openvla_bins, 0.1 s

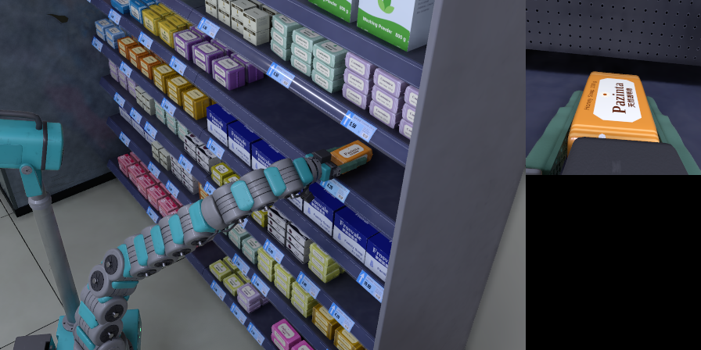R 241 -54 1627, 80 -27 53, 59 50 -64, 58. Camera 2080, -1 -78 -62

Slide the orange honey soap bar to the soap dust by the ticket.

130 132 126 128 128 128 165
